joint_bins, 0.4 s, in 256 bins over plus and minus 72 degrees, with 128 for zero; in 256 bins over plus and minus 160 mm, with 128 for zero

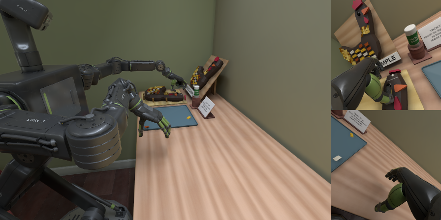R joints 88 10 -88 115 52 -94 91, 400 70 87, -1 0 -100, 98 20 -1, 88, tips 15 -5 124, 21 98 125, 4 98 126, -12 99 122, -28 99 105. L joints 65 88 -68 74 84 -44 13, 473 655 74, 12 -1 -99, -91 -40 -10, 32, tips 15 -14 109, 16 -79 109, 6 -44 73, -10 -40 63, -21 -40 57. Torso joints 342. Base. Camera 538 -524 461, -13 90 -41, 99 13 -4

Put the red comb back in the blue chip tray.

128 128 128 128 128 128 128 234 128 128 128 128 128 128 128 128 128 128 128 128 128 128 128 133 115 133 132 81 94 210 87 128 128 128 128 128 128 128 128 129 128 128 130 128 128 129 128 128 128 128
